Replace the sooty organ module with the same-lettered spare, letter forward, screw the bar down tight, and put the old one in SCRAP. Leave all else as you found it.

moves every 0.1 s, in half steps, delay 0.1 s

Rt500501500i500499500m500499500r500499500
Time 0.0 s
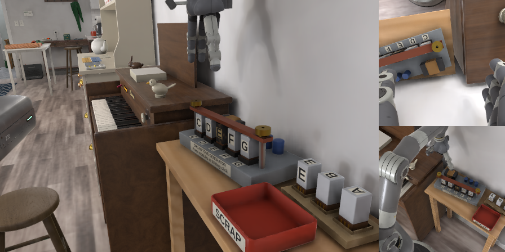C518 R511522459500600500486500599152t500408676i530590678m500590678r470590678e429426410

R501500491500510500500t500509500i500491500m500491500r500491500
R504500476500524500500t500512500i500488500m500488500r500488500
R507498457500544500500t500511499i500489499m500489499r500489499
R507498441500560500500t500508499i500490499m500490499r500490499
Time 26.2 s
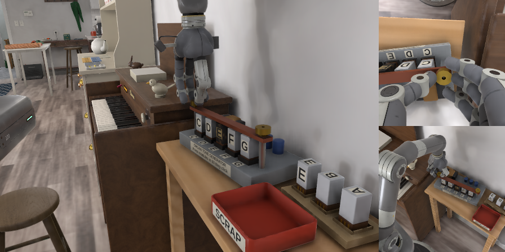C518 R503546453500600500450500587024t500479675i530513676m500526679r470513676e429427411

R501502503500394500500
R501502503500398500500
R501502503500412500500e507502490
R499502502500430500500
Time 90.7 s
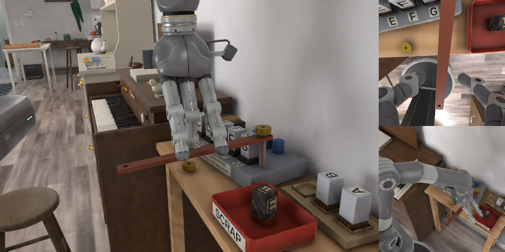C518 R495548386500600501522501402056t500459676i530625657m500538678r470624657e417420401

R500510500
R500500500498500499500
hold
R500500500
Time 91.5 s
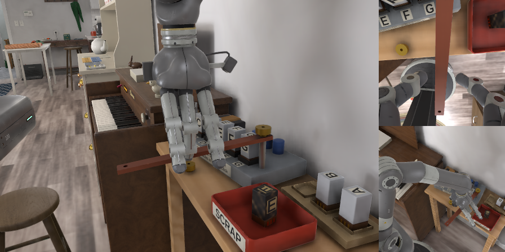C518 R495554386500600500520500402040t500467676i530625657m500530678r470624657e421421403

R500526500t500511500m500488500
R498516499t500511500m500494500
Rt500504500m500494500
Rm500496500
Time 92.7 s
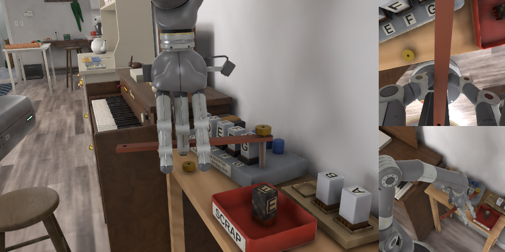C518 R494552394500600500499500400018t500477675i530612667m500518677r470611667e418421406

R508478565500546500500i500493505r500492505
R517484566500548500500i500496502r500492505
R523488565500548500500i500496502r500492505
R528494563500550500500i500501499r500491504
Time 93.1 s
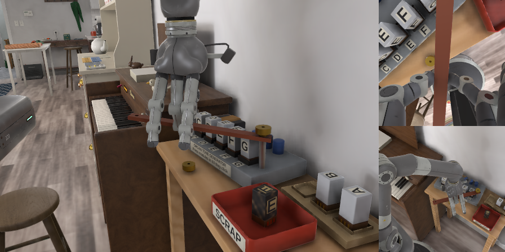C518 R497548408500600500463500407018t500477675i530603673m500518678r470602673e417421411

R535498561501550498500
R540498557501550498500
R543496552500548500500
R548496548500548500500
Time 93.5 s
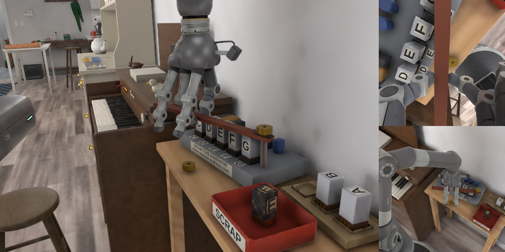C518 R505548421499600500431499428018t500477675i530603673m500519678r470595676e422426421

R550496544501548498500
R543496533501540498500
R534496522501528498500
R518496512501514498500
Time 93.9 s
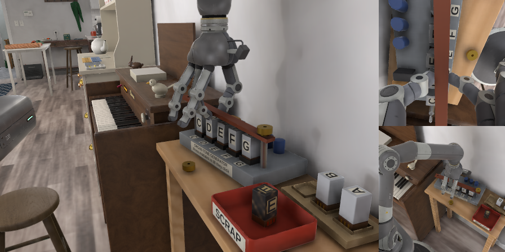C518 R514548428499600500412499452018t500477675i530603673m500519678r470595676e428432429

hold
R500494500
hold
R500496500
R502500501
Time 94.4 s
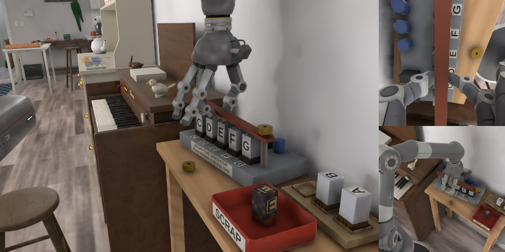C518 R515548429500600500412500453018t500477676i530603673m500519678r470595676e428432429

R503504502
R502508501
R500512500
R498514499
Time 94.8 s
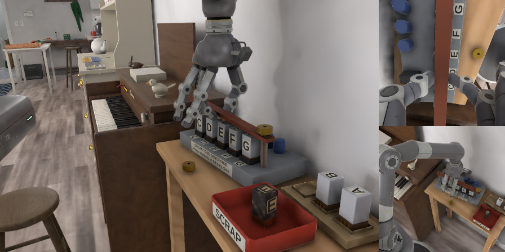C518 R516550429500600500412500453018t500477675i530603673m500519678r470595676e429433430

R500512500
R500510500
hold
hold
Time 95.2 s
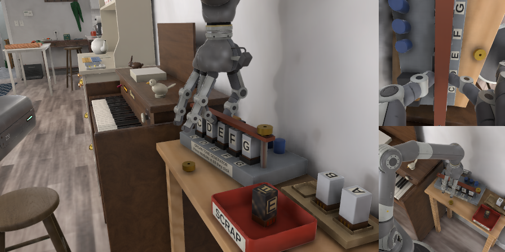C518 R516552429500600500412500453018t500477675i530603673m500519678r470595676e430434430

hold
Rt500507498m500489496r500499501
Rt500492504i500501499m500508504r500498501
Rt500460508i500495502m500531508r500497502
Rt500441504i500490504m500564502r500496502
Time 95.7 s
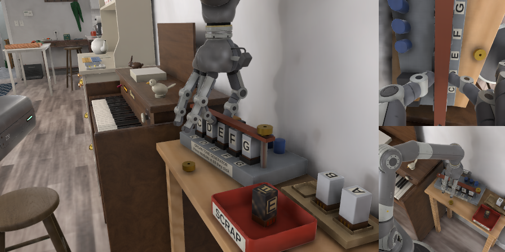C518 R516552429500600500412500453035t500469680i530599676m500527682r470594676e430434430

Rt500441498i500493502m500560497
Rt500459492i500495501
Rm500519494
Rt500490495i500501498
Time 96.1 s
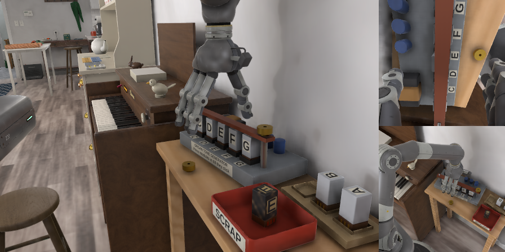C518 R516552429500600500412500453147t500414679i530589680m500584680r470591678e430434430

hold
R500486500t500505499i500493499m500493499r500491500
R500462500t500511500i500489500m500488500r500488501
R493446496500488500500t500512500i500489500m500489500r500488500
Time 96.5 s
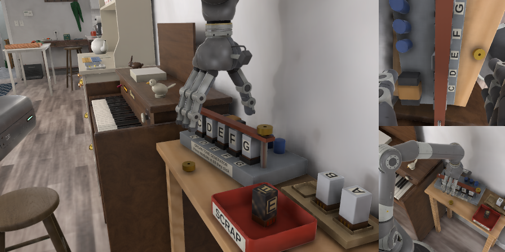C518 R516548429500600500412500453145t500414676i530582679m500582678r470583679e428432429

R483448486500464500500t500510499i500490499m500489499r500489499
R475464477500440500500t500507499i500490499m500489499r500490499
R467484469500422500500t500506500i500490500m500489500r500489500
R464498467500414500500t500506500i500488500m500488500r500488500
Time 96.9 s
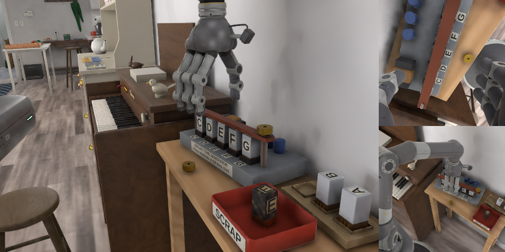C518 R510540425500600500439500421121t500425676i530570678m500569678r470570678e422426421

R462500466500412500500t500507500i500488500m500487500r500488500
R462500466499412502500t500508500i500489500m500488500r500488500
R461500468499414502500t500509500i500488500m500488500r500488500
R463506469500416500500t500509500i500488500m500487500r500488500
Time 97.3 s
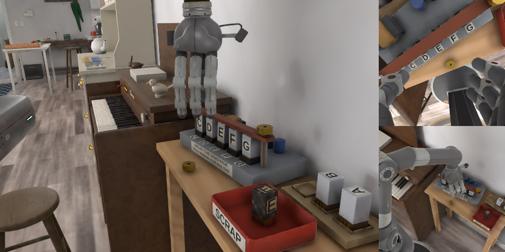C518 R502541418500600500502500400099t500432676i530556678m500554678r470555678e417421411

R465516470500418500500t500510500i500488500m500488500r500488500
R475538477500438500500t500510500i500488500m500495500r500489500
R488564490499468502500t500511500i500495500m500495500r500495500
R497584498499490502500t500511500i500495500m500496500r500496500
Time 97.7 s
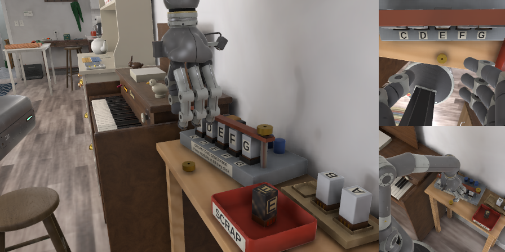C518 R496549413500600500546500411078t500443676i530543678m500544678r470543678e417421408

R500588500t500511500
R499578497t500511500
R498564499t500502500i500497500m500497500r500497500
R500542500t500503500i500499500m500499500r500499500
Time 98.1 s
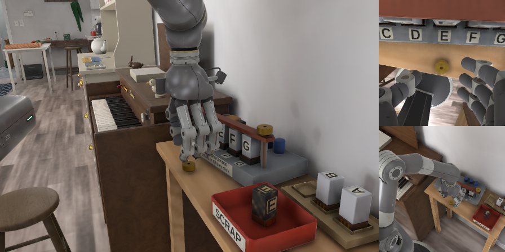C518 R496566412499600500547500412063t500454676i530541678m500541678r470541678e428426413

R500516500t500503499i500499500m500499500r500498500
Rt500508498i500497499m500497499r500497499
R500498500t500502500i500500499m500499500r500499500
Rt500501500i500501500m500501500r500501500
